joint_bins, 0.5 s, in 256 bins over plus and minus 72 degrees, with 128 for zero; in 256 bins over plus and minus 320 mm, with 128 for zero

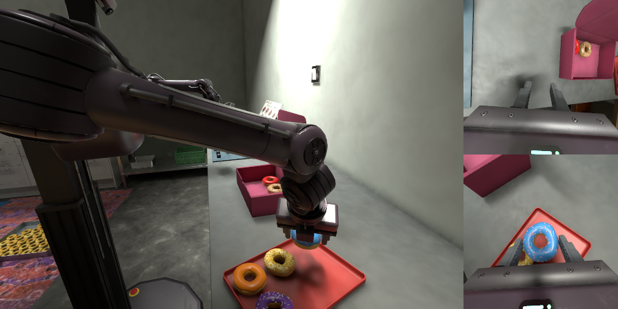R joints 99 71 -120 90 -44 21 -125, 531 -346 86, 26 43 -87, 86 -51 1, 67. L joints 105 84 -109 112 -59 12 -60, 472 308 169, 28 -40 -87, -7 -92 39, 35. Torso joints 733. Base. Camera 306 -732 431, 16 94 -31, 98 -19 -6

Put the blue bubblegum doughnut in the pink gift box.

134 129 132 158 129 93 182 153 128 128 128 128 128 128 128 81 128 128 128 128
